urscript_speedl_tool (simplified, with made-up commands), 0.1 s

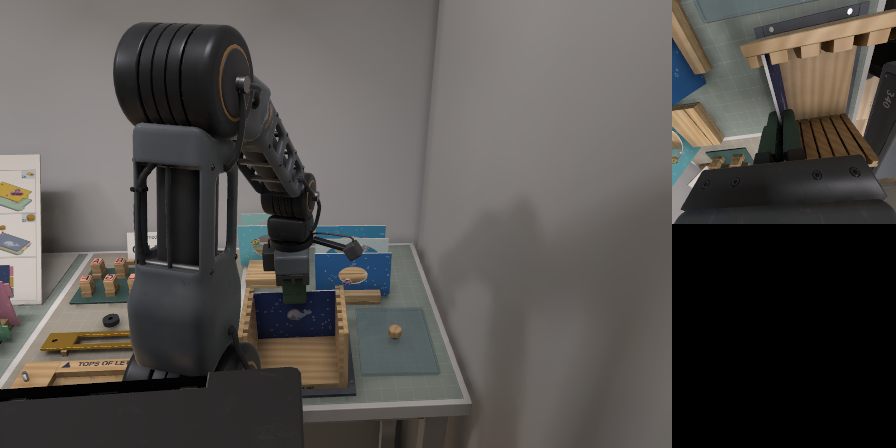R -70 519 709, 1 100 0, 6 0 -100, 4. Camera 632, 0 48 88, 100 0 0

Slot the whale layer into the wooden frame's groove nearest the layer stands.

speedl(in_tool([0.000, 0.000, 0.000, 0.00, 0.00, 0.00]), a=5)
rq_move(229)
